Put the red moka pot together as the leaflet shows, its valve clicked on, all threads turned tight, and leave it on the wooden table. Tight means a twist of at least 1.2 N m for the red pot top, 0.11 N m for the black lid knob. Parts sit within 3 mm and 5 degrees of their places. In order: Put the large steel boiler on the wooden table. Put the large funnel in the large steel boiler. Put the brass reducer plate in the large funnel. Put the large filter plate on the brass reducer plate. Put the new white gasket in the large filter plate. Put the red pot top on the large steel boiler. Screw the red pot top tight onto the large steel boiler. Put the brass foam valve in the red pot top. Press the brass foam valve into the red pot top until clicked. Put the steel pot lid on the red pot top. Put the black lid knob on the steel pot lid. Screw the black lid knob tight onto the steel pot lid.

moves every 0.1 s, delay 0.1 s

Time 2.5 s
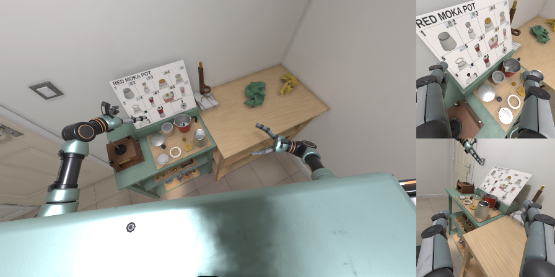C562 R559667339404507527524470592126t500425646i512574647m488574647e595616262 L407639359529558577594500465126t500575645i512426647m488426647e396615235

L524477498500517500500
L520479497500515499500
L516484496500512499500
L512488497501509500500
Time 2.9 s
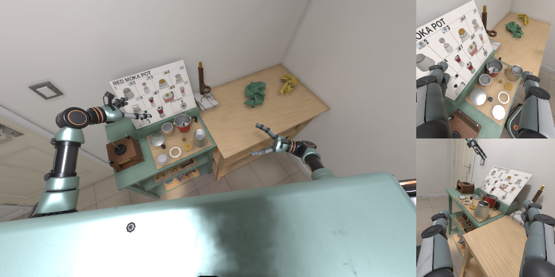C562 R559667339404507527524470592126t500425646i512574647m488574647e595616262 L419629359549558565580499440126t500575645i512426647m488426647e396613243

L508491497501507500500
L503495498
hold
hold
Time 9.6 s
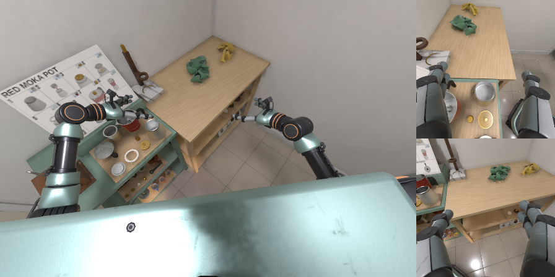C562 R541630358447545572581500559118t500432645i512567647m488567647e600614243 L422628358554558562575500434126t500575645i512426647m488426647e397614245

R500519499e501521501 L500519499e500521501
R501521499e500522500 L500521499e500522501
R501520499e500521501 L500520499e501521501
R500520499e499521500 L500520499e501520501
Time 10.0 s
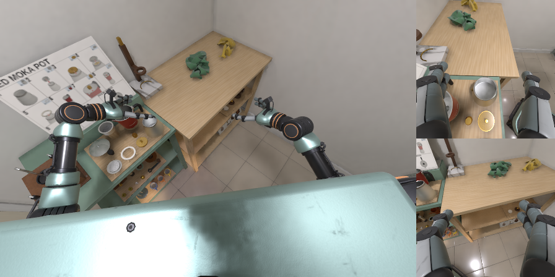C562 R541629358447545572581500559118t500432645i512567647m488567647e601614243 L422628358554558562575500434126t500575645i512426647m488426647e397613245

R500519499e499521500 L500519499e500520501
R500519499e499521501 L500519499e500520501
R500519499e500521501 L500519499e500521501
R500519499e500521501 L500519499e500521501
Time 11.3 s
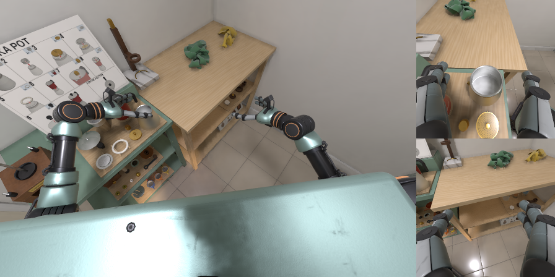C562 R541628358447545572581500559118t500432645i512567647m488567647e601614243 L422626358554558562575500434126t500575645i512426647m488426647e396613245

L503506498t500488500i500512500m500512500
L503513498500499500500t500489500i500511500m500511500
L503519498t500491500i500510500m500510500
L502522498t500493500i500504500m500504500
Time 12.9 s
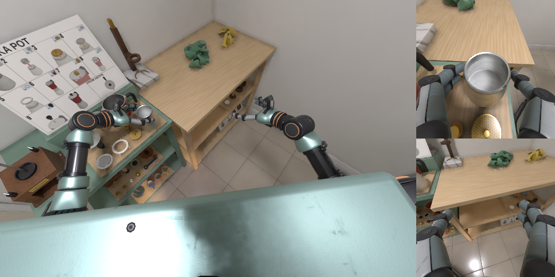C562 R541628358447545572581500559118t500432645i512567647m488567647e601614243 L423638357553558562576500435077t500548646i512459647m488450647e401617243

Lt500469495i500521497m500525498
Lt500468494i500522496m500527497
L500496499i500523496m500527497
L500492499i500524495
L500487500i500526495m500522498
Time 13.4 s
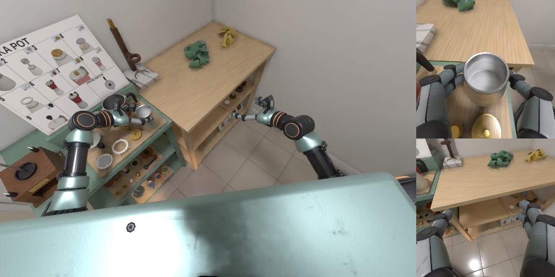C562 R540628358447545572581500559118t500432645i512567647m488567647e601614243 L423638357553558562576500435071t500545646i512459647m488455646e401616243

L500483500
L501488499
hold
L500497499
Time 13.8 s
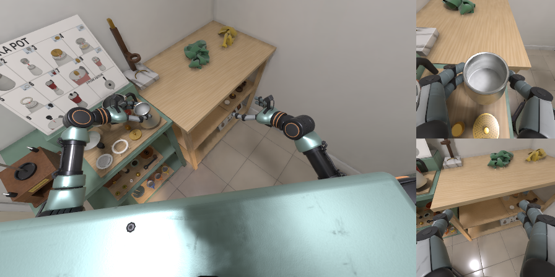C562 R541628358447545572581500559118t500432645i512567647m488567647e601614243 L423633357553558562576500435071t500545645i512459647m488455647e400615244

hold
hold
hold
L505499501501501500500
L512499505500502500500
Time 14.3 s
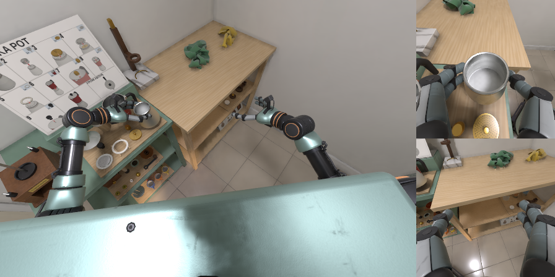C562 R541628358447545572581500559118t500432645i512567647m488567647e601614243 L423633357553558562576500435071t500545645i512459647m488455647e399615244

L522500512500504500500
L531501517500505500500
L540501523500507501500
L546501526500508501500
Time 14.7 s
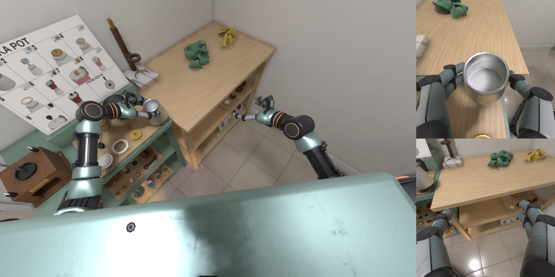C562 R541628358447545572581500559118t500432645i512567647m488567647e601614243 L437634365558558557570500429071t500545645i512459647m488455647e413619255

L551502528500509500500
L551502527500509500500
L546502524500508501500
L536502519500506501500
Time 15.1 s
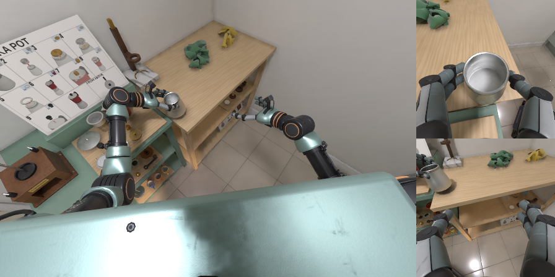C562 R540628358447545572581500559118t500432645i512567647m488567647e601614243 L458636377565558549560500420071t500545645i512459647m488455647e431616271

R500499498 L524502513500504500500
L514502508500502500500
L506502503
L502500500
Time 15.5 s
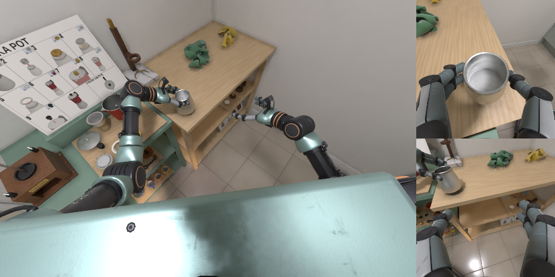C562 R541628358447545572581500559118t500432645i512567647m488567647e601613243 L466638382566559546557500418071t500545645i512459647m488455647e436613276

L499500498
hold
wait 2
L499499499
L499501499500500501500
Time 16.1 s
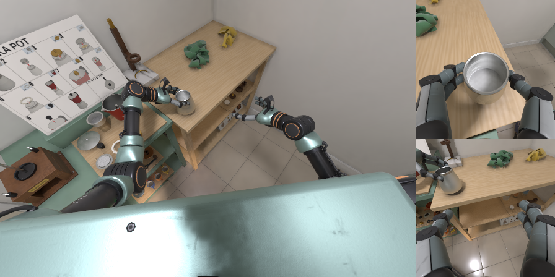C562 R541628358447545572581500559118t500432645i512567647m488567647e601613243 L466638382566559546557500418071t500545645i512459647m488455647e436613276

L499503499
L500503499
L500503499
L500503499
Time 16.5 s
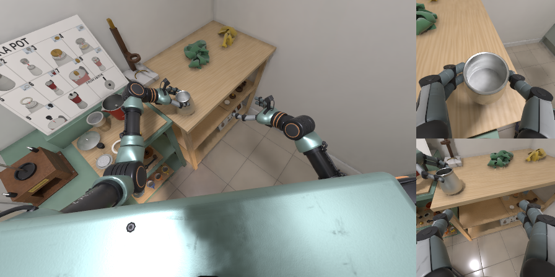C562 R541628358447545572581500559118t500432645i512567647m488567647e601613243 L466640382566560546557501418071t500545645i512459647m488455647e436613276

L499504498
L499498499
hold
L499498499
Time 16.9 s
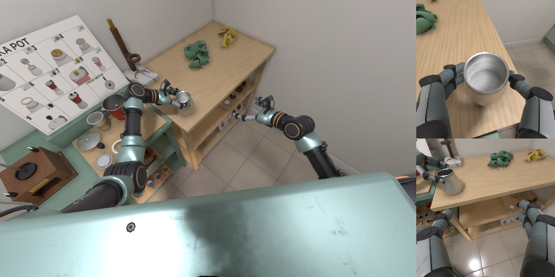C562 R541628358447545572581500559118t500432645i512567647m488567647e601614243 L466640382566560546557501418071t500545645i512459647m488455647e436613276

hold
hold
hold
L500499499t500474496i500523496m500519499
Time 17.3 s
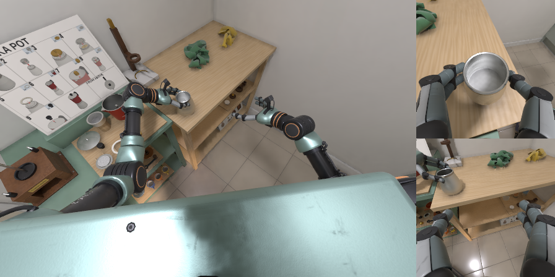C562 R541628358447545572581500559118t500432645i512567647m488567647e601614243 L466640382566560546557501418071t500545645i512459647m488455647e436613276

L499499499t500489499i500510499m500508500
Lt500501500i500499500m500499500
Lt500502500i500498500m500498500
Lt500503500i500497500m500496500
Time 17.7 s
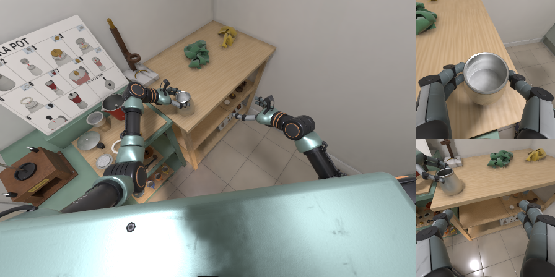C562 R541628358447545572581500559118t500432645i512567647m488567647e601614243 L466640382566560546557501418073t500546645i512457647m488455647e436613276

Lt500503500i500497500m500495500
hold
hold
Lt500502500i500496500m500498500
L500496499t500506500i500491500m500495500
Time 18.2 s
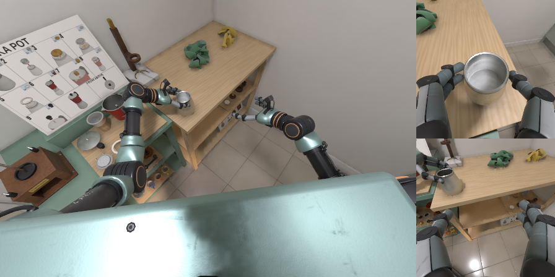C562 R541628358447545572581500559118t500432645i512567647m488567647e601614243 L465640382566559546557501418081t500550645i512454647m488450647e436613276

L500492498
L500486499m500497500
L500482499
L500482499
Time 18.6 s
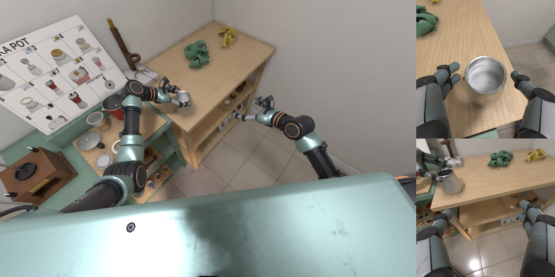C562 R541628358447545572581500559118t500432645i512567647m488567647e601614243 L466636382566559546557501418092t500555646i512446647m488446647e436613276

L499486499
L499490499
hold
hold
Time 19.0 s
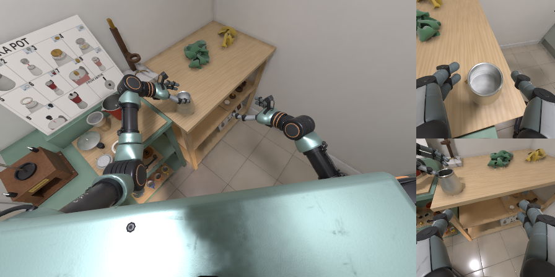C562 R541628358447545572581500559118t500432645i512567647m488567647e601614243 L466631382566560546557501418092t500555646i512446647m488446647e436612277

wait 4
L493497497501499500500t500496500i500504500m500504500
L485495493502497500500
L472492488503494501500t500497500i500499500m500499500
L461490485504492501500t500492500i500503500m500503500
